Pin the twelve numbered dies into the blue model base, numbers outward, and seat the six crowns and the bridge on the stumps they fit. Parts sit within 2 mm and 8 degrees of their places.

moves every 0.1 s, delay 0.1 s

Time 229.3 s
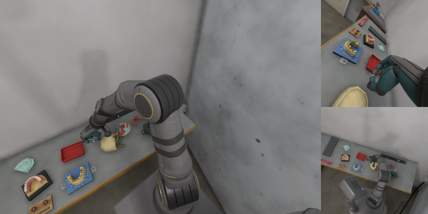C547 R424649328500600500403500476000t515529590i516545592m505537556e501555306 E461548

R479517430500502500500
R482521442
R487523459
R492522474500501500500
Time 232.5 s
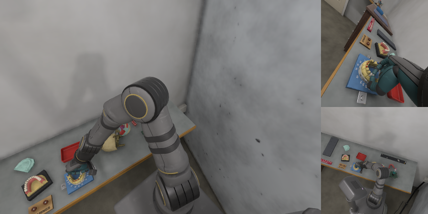C547 R416663302500600500402500478000t515529590i516545592m505537556e494559309 E461548

hold
Rt501502499i500498499
Rt500501500i500499500
Rt500499500i500501500
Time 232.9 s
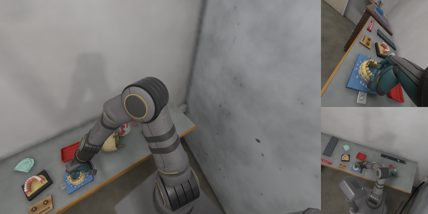C547 R416663302500600500402500478000t515528590i516545592m505537556e494559309 E461548

Rt500498500
Rt500498500i500502500
Rt500497500i500503500
Rt499495500i499507500m500500501
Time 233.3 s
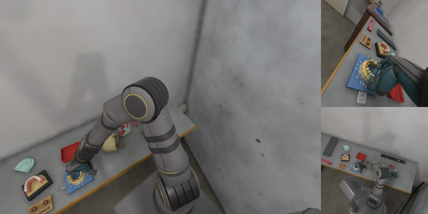C547 R416663302500600500402500478003t515527590i516547592m505537556e494559309 E461548

Rt500497500i499507499m500499503
Rt500500501m500500504
Rt500501500m500500504
Rt500501500m500500503
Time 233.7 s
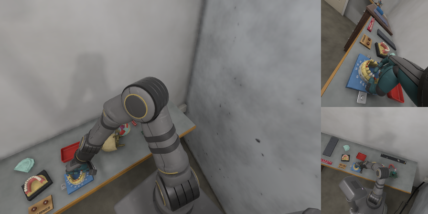C547 R416663302500600500402500478008t514524591i515554591m505537559e494559309 E461548

Rm500500502
hold
Rm500500501
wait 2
R501496500
R501492501
R502483504500502500500
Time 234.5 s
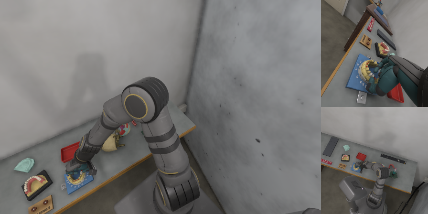C547 R416663302500600500402500478008t514524590i515554591m505537562e494559309 E461548

R502474508500504500500
R505462517500509500500
R508452528500515500500
R512445541500522500500
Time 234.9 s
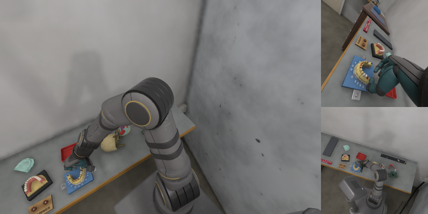C547 R417655305500600500401500483008t514524590i515554591m505537562e496554302 E461548

R515441551499528500500
R518443560499533500500
R520449567500537500500
R522460573500541500500
